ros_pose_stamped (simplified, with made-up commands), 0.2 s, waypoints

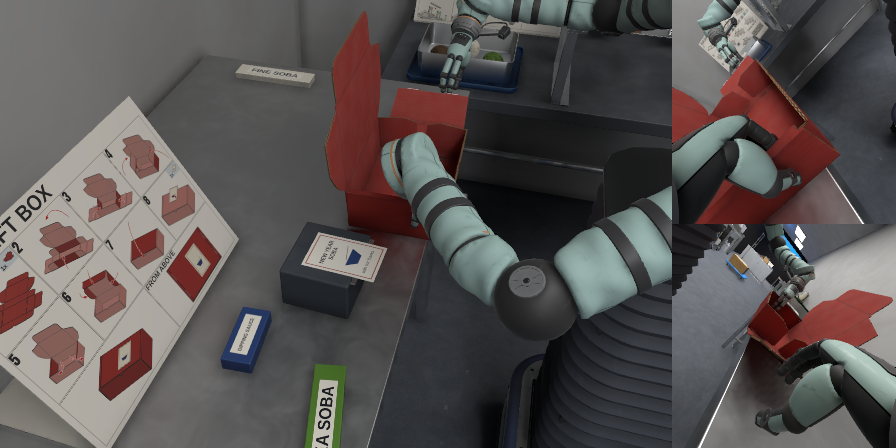R 486 -366 855, 7 33 -94, 19 92 34, 44, tips 13 11 105, 18 68 105, 3 67 105. L 476 70 840, 1 4 -100, -7 100 4, 3, tips 11 -29 104, 17 -44 105, 3 -45 105. Base. Camera 366 887 1556, 22 -71 -67, -96 -29 -1
right_pose: {position: {x: 0.4861, y: -0.3658, z: 0.8551}, orientation: {x: 0.102, y: 0.980, z: 0.169, w: 0.018}}
right_gripper: {position: 0.0440}
right_thumb: {thumb_x: 0.0129, thumb_y: 0.0111, thumb_z: 0.1046}
right_index: {index_x: 0.0177, index_y: 0.0678, index_z: 0.1052}
right_middle: {middle_x: 0.0031, middle_y: 0.0674, middle_z: 0.1052}
left_pose: {position: {x: 0.4762, y: 0.0702, z: 0.8404}, orientation: {x: -0.033, y: 0.999, z: 0.020, w: 0.008}}
left_gripper: {position: 0.0028}
left_thumb: {thumb_x: 0.0111, thumb_y: -0.0289, thumb_z: 0.1041}
left_index: {index_x: 0.0173, index_y: -0.0436, index_z: 0.1049}
left_middle: {middle_x: 0.0027, middle_y: -0.0450, middle_z: 0.1046}
base: {forward: 0.0000, left: 0.0000, turn_left: 0.000}

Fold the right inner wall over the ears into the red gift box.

right_pose: {position: {x: 0.4861, y: -0.3624, z: 0.8354}, orientation: {x: 0.102, y: 0.977, z: 0.189, w: 0.019}}
right_gripper: {position: 0.0444}
right_thumb: {thumb_x: 0.0129, thumb_y: 0.0108, thumb_z: 0.1046}
right_index: {index_x: 0.0176, index_y: 0.0681, index_z: 0.1052}
right_middle: {middle_x: 0.0031, middle_y: 0.0676, middle_z: 0.1051}
left_pose: {position: {x: 0.4762, y: 0.0703, z: 0.8405}, orientation: {x: -0.033, y: 0.999, z: 0.020, w: 0.008}}
left_gripper: {position: 0.0000}
left_thumb: {thumb_x: 0.0174, thumb_y: -0.0668, thumb_z: 0.0812}
left_index: {index_x: 0.0155, index_y: -0.0167, index_z: 0.0878}
left_middle: {middle_x: 0.0044, middle_y: -0.0322, middle_z: 0.0976}
